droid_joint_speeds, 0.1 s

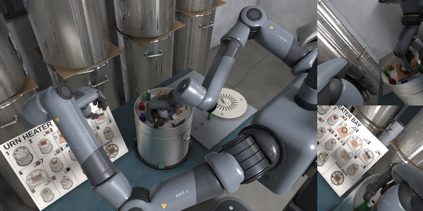R joints 109 24 -92 116 60 -74 110, 434 191 264, 4 2 -100, 97 24 4, 10, tips 17 28 124, 25 64 125, 6 45 64, -13 41 57. L joints 26 63 17 92 115 -99 -47, 523 367 373, 10 -33 -94, -26 90 -35, 20, tips 17 -29 123, 25 -65 125, 6 -65 124, -14 -66 121. Torso joints 622. Base. Camera -51 624 991, 52 -48 -70, -67 -74 0

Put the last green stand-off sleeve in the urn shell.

[0.00, 0.00, 0.00, 0.00, 0.00, 0.00, 0.00, 0.88, 0.000, 0.000, 0.000, 0.000, 0.000, 0.000, 0.000, 0.003, 0.012, 0.000, -0.002, 0.017, 0.00, 0.00, 0.00, 0.00, 0.00, 0.00, 0.00, 0.79, 0.000, 0.000, 0.000, 0.000, 0.000, 0.000, 0.000, 0.000, 0.000, 0.000, 0.000, 0.000, 0.000, 0.000, 0.000, 0.00]
